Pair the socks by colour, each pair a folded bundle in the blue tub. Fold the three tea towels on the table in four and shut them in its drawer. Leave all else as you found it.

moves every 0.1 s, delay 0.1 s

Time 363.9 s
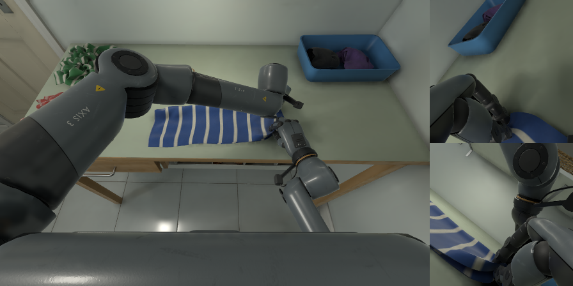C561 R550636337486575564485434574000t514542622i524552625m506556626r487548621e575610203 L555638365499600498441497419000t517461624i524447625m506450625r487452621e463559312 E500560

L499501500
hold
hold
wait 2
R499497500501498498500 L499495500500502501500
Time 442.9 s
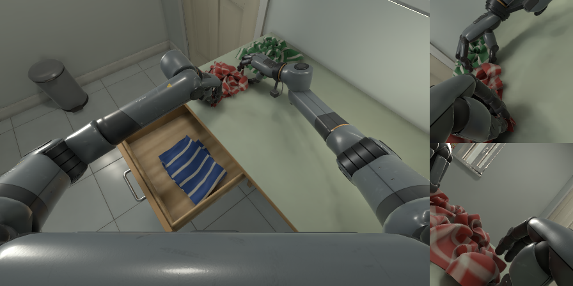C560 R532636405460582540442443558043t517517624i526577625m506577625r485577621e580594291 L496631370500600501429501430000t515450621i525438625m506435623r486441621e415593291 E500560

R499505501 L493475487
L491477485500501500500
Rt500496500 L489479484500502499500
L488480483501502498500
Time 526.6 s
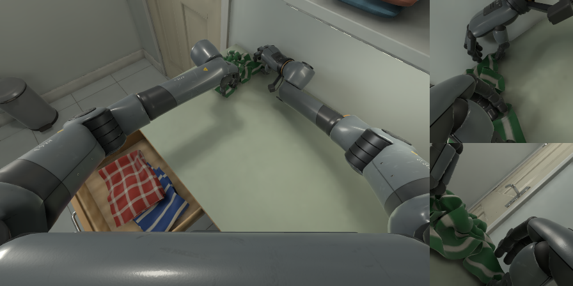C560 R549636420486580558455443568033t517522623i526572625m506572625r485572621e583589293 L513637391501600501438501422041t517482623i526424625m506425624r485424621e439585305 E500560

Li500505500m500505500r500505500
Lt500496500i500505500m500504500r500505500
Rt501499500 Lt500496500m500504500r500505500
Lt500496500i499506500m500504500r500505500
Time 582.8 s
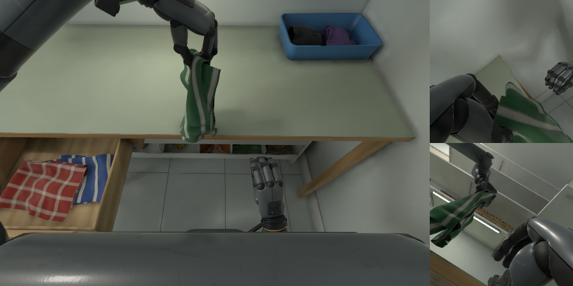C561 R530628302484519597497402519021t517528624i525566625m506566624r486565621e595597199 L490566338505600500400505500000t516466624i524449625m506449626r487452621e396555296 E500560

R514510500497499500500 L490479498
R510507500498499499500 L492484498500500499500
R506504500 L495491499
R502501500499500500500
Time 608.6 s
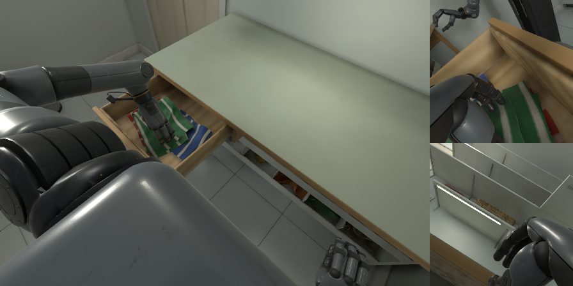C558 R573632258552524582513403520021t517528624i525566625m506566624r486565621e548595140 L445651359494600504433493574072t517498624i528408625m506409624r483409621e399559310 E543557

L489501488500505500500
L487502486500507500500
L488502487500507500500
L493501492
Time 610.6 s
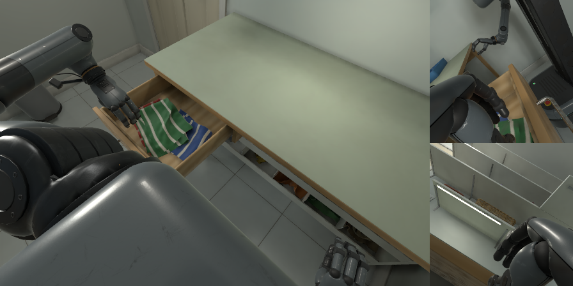C558 R573633258552524582513403520021t517528624i525566625m506566624r486565621e548595140 L424620351516598491418519555023t517473623i525434625m506432625r485431621e390559288 E543557

L482488492495486494500
L487493493496490496500
L492497495497494498500e500507491
L497499498499497499500
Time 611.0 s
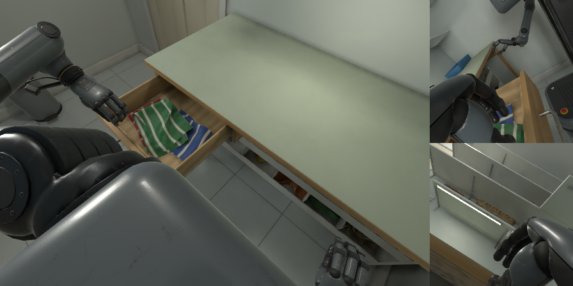C558 R573633258552524582513403520021t517528624i525566625m506566624r486565621e548596140 L419617348523597489413525543027t517475624i525432625m506432624r485431621e390561282 E543557

hold
L500500500
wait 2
L499500499499498499500
L497499497499496497500
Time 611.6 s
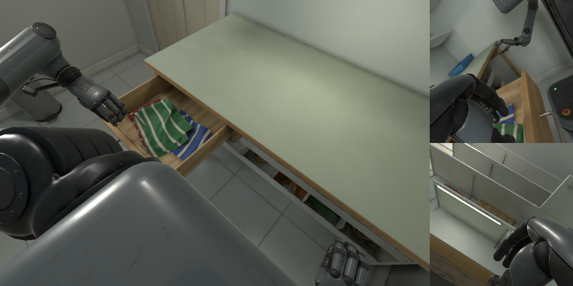C558 R573633258552524582513403520021t517528624i525566625m506566624r486565621e548596140 L419617348523597489413526542027t517475624i525432625m506432624r485431621e390562281 E543557

L494499494499493494500
L492499491499489492500
L491499490498488491500e502515480
L491500490498488491500e505522480
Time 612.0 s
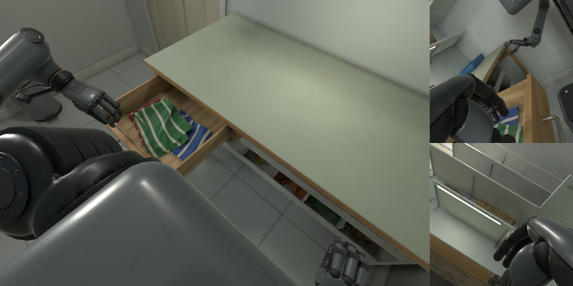C558 R573633258552524582513403520021t517528624i525566625m506566624r486565621e548596140 L417617345534594491411535529027t517475624i525432625m506431624r485431621e390566275 E543557

L492500491498488491500
L492500491498488491500
L492500491498488491500
L493501490498488491500e506513482
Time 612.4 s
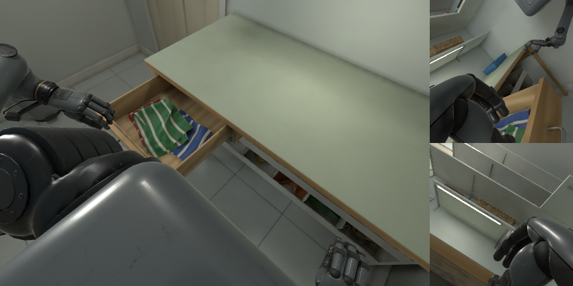C558 R573633258552524582513403520021t517528624i525566625m506566624r486565621e548595140 L413616342547588496413548512027t517475624i525432625m506431624r485431621e392572266 E543557

L493501490499487491500e510521481
L493502491499487491500
L494504490500488491500
L495506488502487492500e513516478
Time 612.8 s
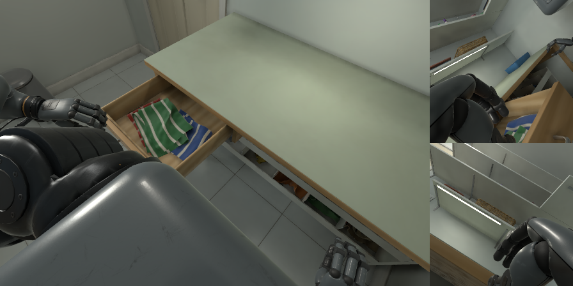C558 R573633258552524582513403520021t517528624i525566625m506566624r486565621e548595140 L410617338559581504420559495027t517475624i525432625m506431624r485431621e396579258 E543557

L495508487502487492500e518522477
L496511487502487492500e518520479
L497513488502487492500
L498514488502487492500
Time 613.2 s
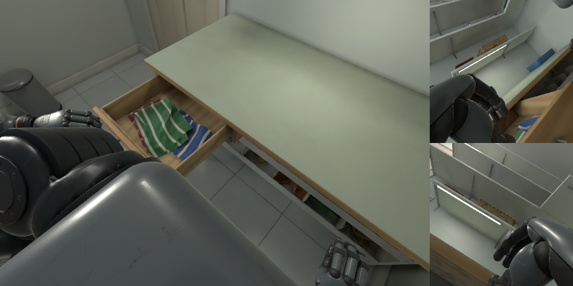C558 R573633258552524582513403520021t517528624i525566625m506566624r486565621e548595140 L408620333566573519430569482027t517475624i525432625m506431624r485431621e403587248 E543557

L500515489502488492500e521517483
L501516490502487493500
L502516491502486494500
L504517491502486496500
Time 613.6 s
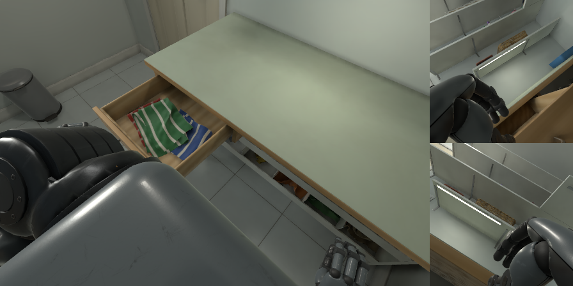C558 R573633258552524582513403520021t517528624i525566625m506566624r486565621e548595140 L408627329568564535443577471027t517475624i525432625m506431624r485431621e412593240 E543557

L506519491502486497500
L506521491502485497500
L506522491502485498500
L507522494502486498500e520503486
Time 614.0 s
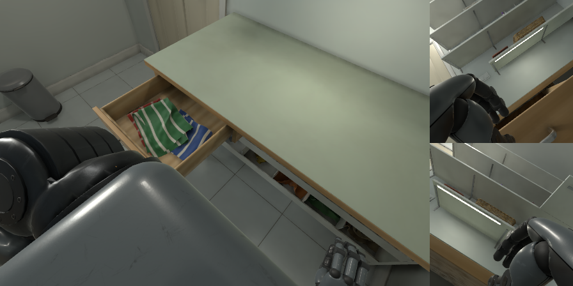C558 R573633258552524582513403520021t517528624i525566625m506566624r486565621e548595140 L410635325562559551454580462027t517475624i525432625m506431624r485431621e423597233 E543557

L510521501501490498500e508499492
L512520507500495499500e500500499
L511515510e499502503
L508509509
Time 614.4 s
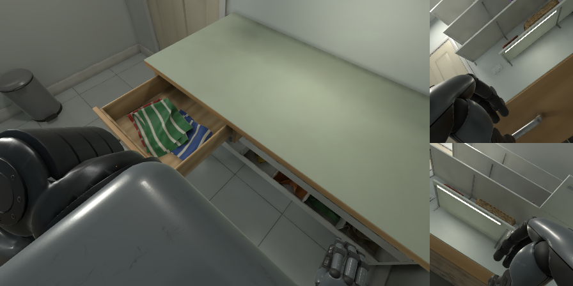C558 R573633258552524582513403520021t517528624i525566625m506566624r486565621e548595140 L414644327556557560461582458027t517475624i525432625m506431624r485431621e425598231 E543557

L504504505
L502501502
hold
hold
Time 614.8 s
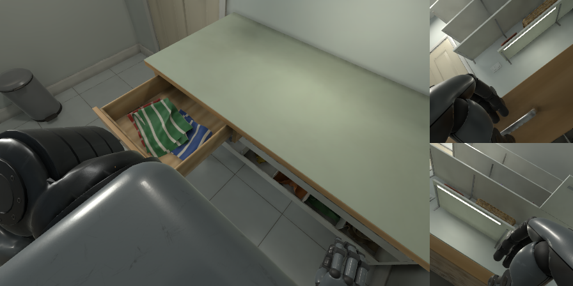C558 R573633258552524582513403520021t517528624i525566625m506566624r486565621e548595140 L416646329556557559461582458027t517475624i525432625m506431624r485431621e425599232 E543557

L501501501
L503502503
L505504507
L507506510
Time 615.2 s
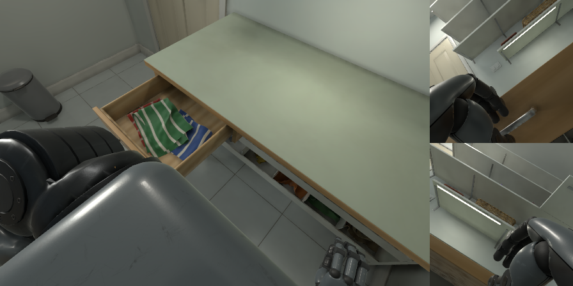C558 R573633258552524582513403520021t517528624i525566625m506566624r486565621e548595140 L417647330556557559461582458027t517475624i525432625m506431624r485431621e426599233 E543557

L506505508
L504503505
hold
hold
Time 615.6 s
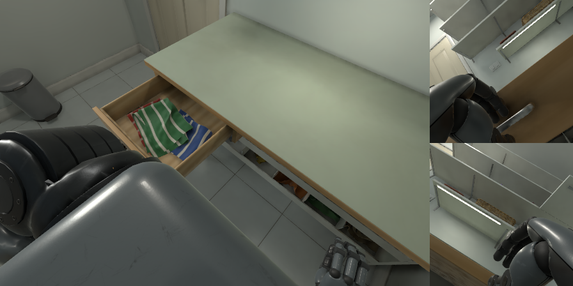C558 R573633258552524582513403520021t517528624i525566625m506566624r486565621e548595140 L419648333556557559461582458027t517475624i525432625m506431624r485431621e426601234 E543557

L500500500
hold
Lt500497500i500502500m500502500r500503500
Lt500494500i500504500m500505500r501506500
Li500504500
Lt500495500i500505500m500505500r501506500
Lt500495500i500505500m500505500r501506500
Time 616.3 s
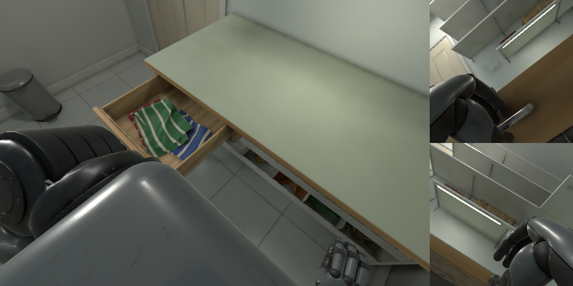C558 R573633258552524582513403520021t517528624i525566625m506566624r486565621e548595140 L419649333556557559461582458017t517470624i525436625m506436624r486436621e426601234 E543557

Lt500495500i500505500m500505500r501506500
Lt500495500i500505500m500505500r501506500
Lt500501500i500505500m500505500r501506500
Li500505500m500505500r501506499
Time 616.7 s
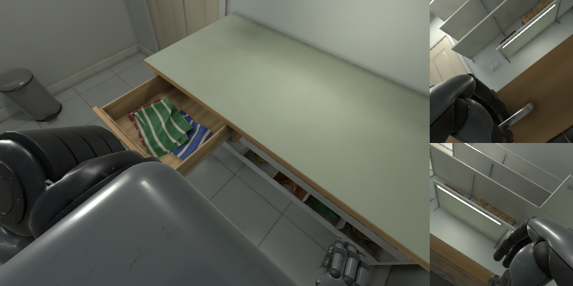C558 R573633258552524582513403520021t517528624i525566625m506566624r486565621e548595140 L419649332556558559461582458007t516466624i524442625m506443625r487445622e426601234 E543557

Li500505500m500505500
Lt500497499i500503500m500500499r500501499
Lt501486496i500505497m500501498r500502499
Lt503476491i499509495m500504497r500503499
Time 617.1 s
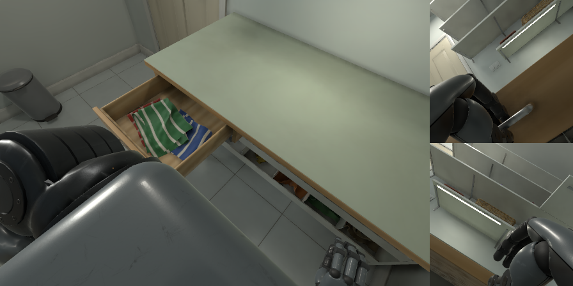C558 R573633258552524582513403520021t517528624i525566625m506566624r486565621e548595140 L419649333556557559461582458004t516467624i524447625m506446624r487447621e426601234 E543557

Lt504471488i499512494m500506497r500504498
Lr500505498
hold
Lt504476490
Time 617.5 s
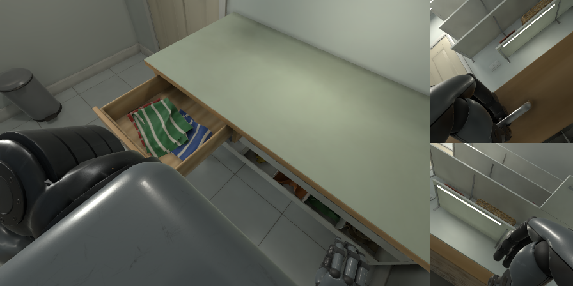C558 R573633258552524582513403520021t517528624i525566625m506566624r486565621e548595140 L420649332556557559461582458000t516462623i524450623m506449622r487448621e426601234 E543557

Lr500505498
hold
Lt504475489
hold
Lm500503499
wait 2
L502497502
L505497505
L510497510i499508496
L515497516
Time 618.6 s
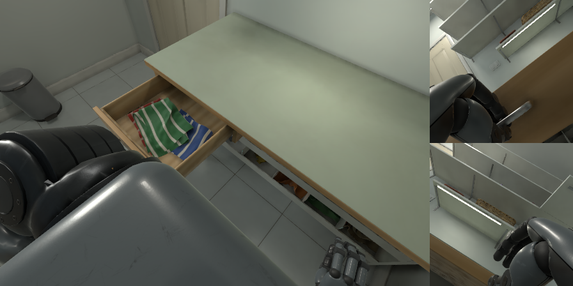C558 R573633258552524582513403520021t517528624i525566625m506566624r486565621e549595140 L422649335556557559461582458000t516462622i524451622m506450622r487450620e427602235 E543557

L518497519
L518497518e500503504
L517497518e500503504
L517497518e501504505
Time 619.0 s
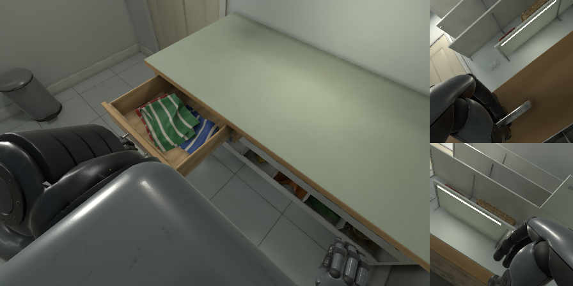C558 R573633258552524582513403520021t517528624i525566625m506566624r486565621e548595140 L428650341556557559461582458000t517461622i524451622m506451622r487450620e427604237 E543557

L517498518e502504506
L517498518e502504507
L517497518i499509496m500503499e502505507
L517497518e501505507
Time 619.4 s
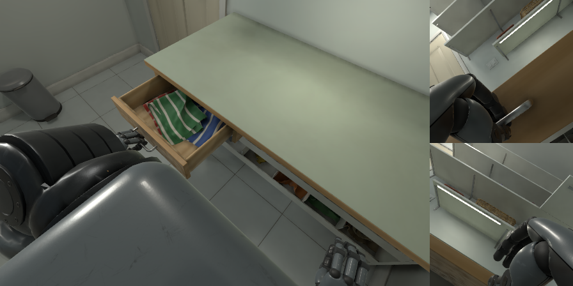C558 R573633258552524582513403520021t517528624i525566625m506566624r486565621e548596140 L435650349556557560461582458000t517461622i524451622m506451622r487450620e428606241 E543557

L517497518e501505507
L517497518t503476490i499510496e501504508
L517498518e501504509
L517498518t504475489
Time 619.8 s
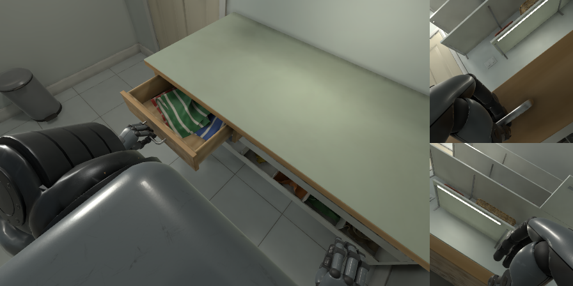C558 R573633258552524582513403520021t517528624i525566625m506566624r486565621e548595140 L442650357556557560461582458000t517461622i524451623m506452622r487450620e429608245 E543557

L517497518i499510495
L517497518e495502510
L517497518e490499510
L516497517t504475489r500502499e493500511
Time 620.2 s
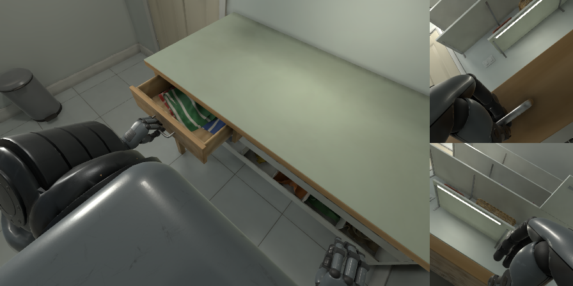C558 R573633258552524582513403520021t517528624i525566625m506566624r486565621e548595140 L449650364556557560461582458000t516461622i524452623m506452622r487451620e428609249 E543557

L516497518e498502512
L517497518e499503513
L517497518e495501513
L516497518e491500514
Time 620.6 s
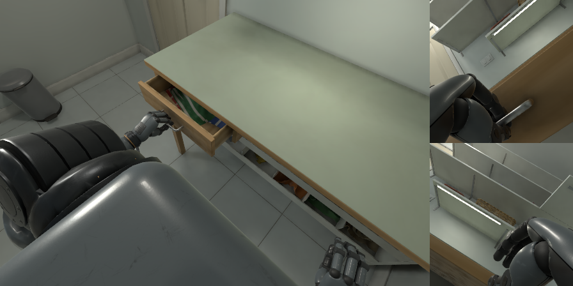C558 R573633258552524582513403520021t517528624i525566625m506566624r486565621e548595140 L458650373556557560461582458000t516461622i524452623m506452622r487451620e427611255 E543557

L516497518e494500515
L515497517e498502514
L512497513
L507497508
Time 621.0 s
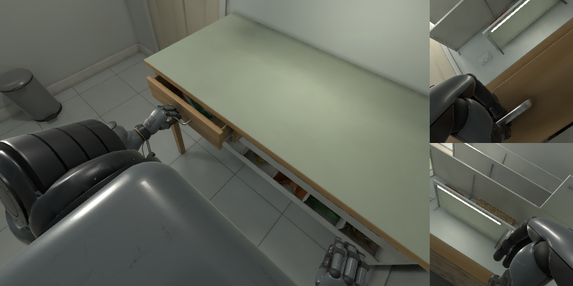C558 R573633258552524582513403520021t517528624i525566625m506566624r486565621e548595140 L464650379556557560461582458000t516460622i524452623m506452622r487451619e426612261 E543557

R500500499 L503497503
hold
L500497500
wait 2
L500497501
L501497502
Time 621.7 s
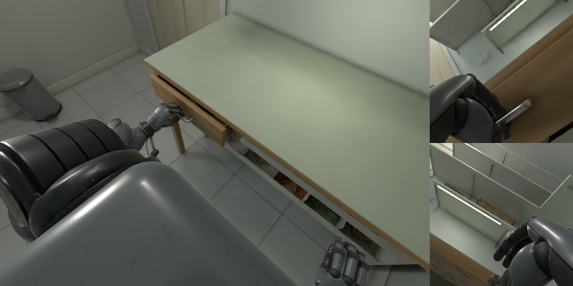C558 R573633258552524582513403520021t517528624i525566625m506566624r486565621e548595140 L465650381556557560461582458000t516460622i524452623m506452622r487451619e426612262 E543557

L504497504
L505497506
L506497507
L506497507
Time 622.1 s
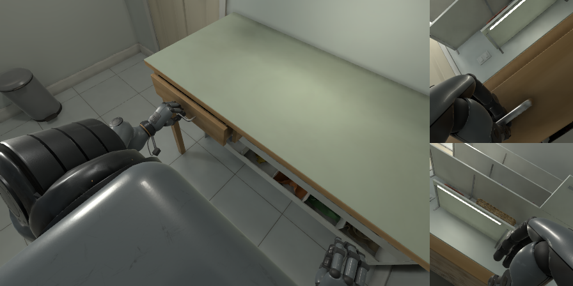C558 R573633258552524582513403520021t517528624i525566625m506566624r486565621e548595140 L467650383556557560461582458000t516460622i524452623m506452622r487451619e427613264 E543557

L506497507
L505497506
L504497505
L502497503
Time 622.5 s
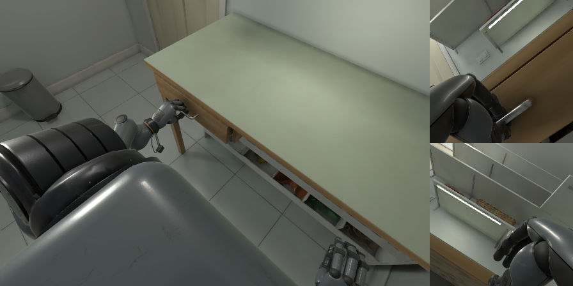C558 R573633258552524582513403520021t517528624i525566625m506566624r486565621e548595140 L469650385556557560461582458000t516460622i524452623m506452622r487451619e428613266 E543557

L501497502
hold
hold
hold
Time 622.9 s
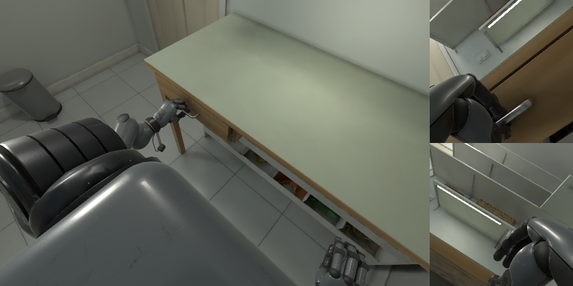C558 R573633258552524582513403520021t517528624i525566625m506566624r486565621e548595140 L470650386556557560461582458000t516460622i524452623m506452622r487451619e428613266 E543557

hold
L500497501
L501497502
L502497503
hold
L501497502t505475489
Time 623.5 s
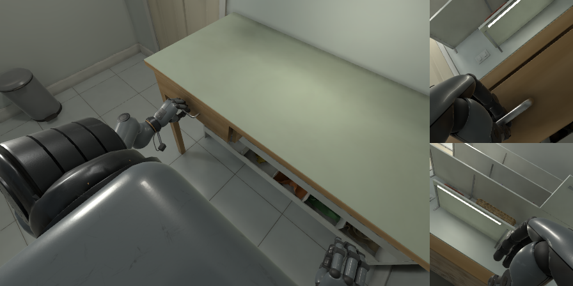C558 R573633258552524582513403520021t517528624i525566625m506566624r486565621e548595140 L471650387556557560461582458000t516460622i524452623m506452622r487452619e428614267 E543557

hold
Lt504475489
Lm500503499
hold
Lm500502499r500499500
L500497499t503484493i500502498m500497500r500494501
L498497497t501502499i501490501m500486502r499485502
Lt501514501i501485502m500481503r498482502
L499497498t501517501i502482502m500487501r499488501
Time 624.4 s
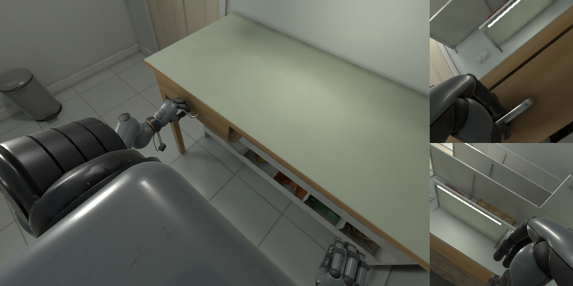C558 R573633258552524582513403520021t517528624i525566625m506566624r486565621e548595140 L470650386556557560461582458001t516462622i524447623m506444623r486442620e428614267 E543557

Lt500515501i501487501m500490500r499491500
Lt500507500m500494500
Lt500501500
Lt500498500
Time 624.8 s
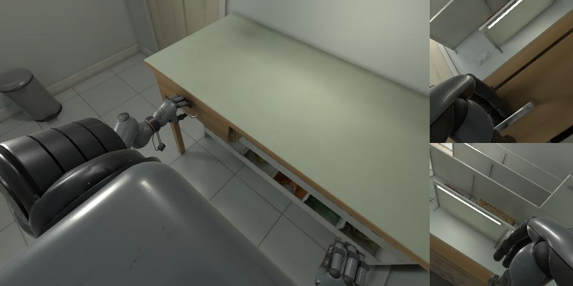C558 R573633258552524582513403520021t517528624i525566625m506566624r486565621e548595140 L470649386556557560461582458030t517478623i526431624m506432624r485431621e428613267 E543557

Lm500497501
hold
Lm500497501
Lm500497501
Lm500496501
hold
Lm500496501
L499498499
L497496497
L494494494m500498501
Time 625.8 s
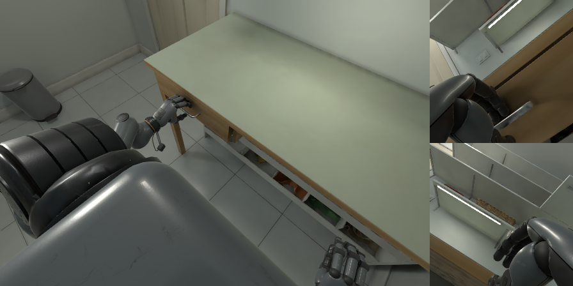C558 R573633258552524582513403520021t517528624i525566625m506566624r486565621e548595140 L470649386556557560461582458030t517476623i526431624m506428625r485430621e427613266 E543557

L492492491m500502500e491494491
L491490490
L490491490m500503499
L493493493
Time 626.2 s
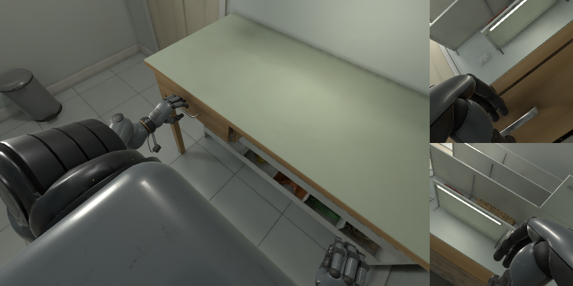C558 R573633258552524582513403520021t517528624i525566625m506566624r486565621e548595140 L466645382556557560461582458030t517476623i526431624m506429625r485430621e424611261 E543557

L496495496
hold
hold
hold
